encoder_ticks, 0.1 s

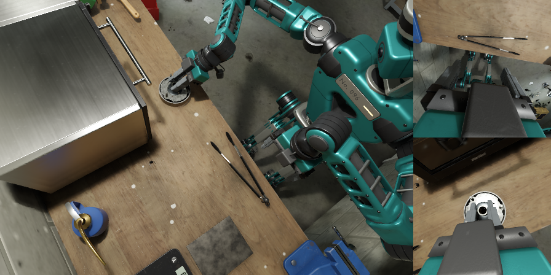R joints 55 78 -55 123 -133 72 -116, 485 -375 65, 66 -19 -73, -28 -96 0, 24. L joints 105 17 -76 92 -75 107 -101, 409 25 197, 0 0 -100, 0 -100 0, 94. Torso joints 146. Camera 732 3 776, -31 -21 -93, -83 54 15
2678,2941,1417,3451,538,2870,723,24,3238,2240,1183,3090,1196,3269,896,94,146

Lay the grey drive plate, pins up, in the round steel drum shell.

2671,2941,1414,3451,530,2863,727,0,3238,2240,1183,3091,1196,3269,897,94,146
